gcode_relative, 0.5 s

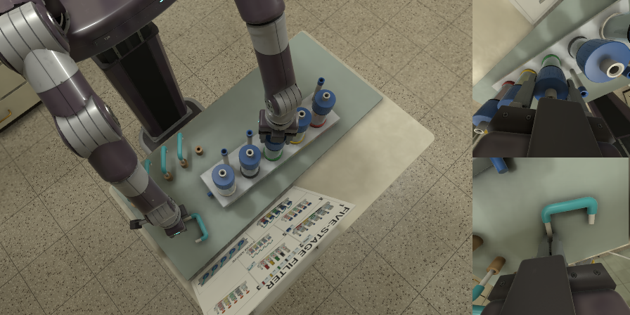R 472 -262 865, 1 0 -100, 96 -28 1, 8. L 509 93 1003, 0 0 -100, -74 -68 0, 59. Base. Camera 716 -197 1854, -27 19 -95, 67 74 -4

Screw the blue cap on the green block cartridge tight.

T1 G91 G1 X0.0 Y0.0 Z0.0 A0.0 B0.0 C0.0 S0.0
T2 G91 G1 X-0.1 Y0.1 Z-0.7 A-0.2 B-0.1 C-57.2 S48.7
